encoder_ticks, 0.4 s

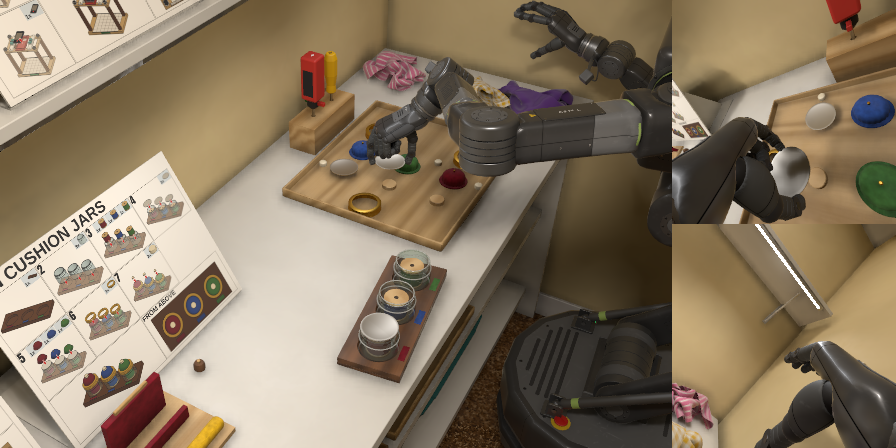R joints -20 10 16 141 2 -18 4, 412 -322 182, 89 -22 -41, 44 9 90, 96, tips 15 -12 123, 21 106 124, 4 106 125, -13 107 122, -28 104 102. L joints 92 38 -99 101 -132 84 -82, 553 194 86, 2 1 -100, -87 -49 -3, 40, tips 15 -9 124, 15 -85 125, 6 -43 70, -10 -41 62, -21 -40 56. Torso joints 263. Base. Camera 43 1491 1025, 34 -70 -63, -90 -44 0
1825,2163,2230,3654,2066,1845,2093,96,15,-12,123,21,106,124,4,106,125,-13,107,122,-28,104,102,3091,2486,926,3200,543,3005,1112,40,15,-9,124,15,-85,125,6,-43,70,-10,-41,62,-21,-40,56,263,0,0,2048

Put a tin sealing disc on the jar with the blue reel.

1825,2163,2230,3654,2066,1845,2093,96,15,-12,123,21,106,124,4,106,125,-13,107,122,-28,104,102,3120,2673,931,3323,553,2982,1045,25,16,-13,124,15,-81,125,6,-43,70,-10,-41,62,-21,-40,55,263,0,0,2048
